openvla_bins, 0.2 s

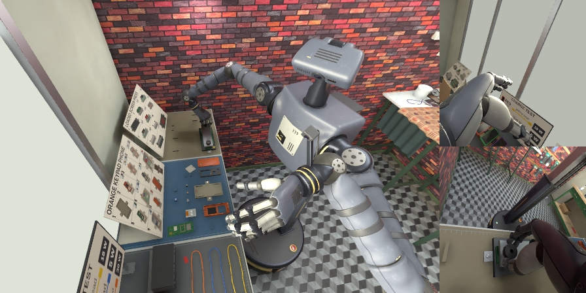R -96 -151 1383, -1 69 72, 93 27 -24, 28, tips 15 24 125, 24 67 126, 6 67 126, -10 40 66, -21 40 59. L 38 116 439, -93 19 33, 23 -41 88, 96, tips 15 12 123, 21 -106 124, 4 -106 125, -13 -107 122, -28 -104 102. Base. Camera 1805, 1 -69 -72

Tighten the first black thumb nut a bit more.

128 128 128 128 128 128 61 128 125 128 128 125 128 128 125 128 128 128 128 128 128 128 128 128 128 128 128 128 255 128 128 128 128 128 128 128 128 128 128 128 128 128 128 128 128 128 128
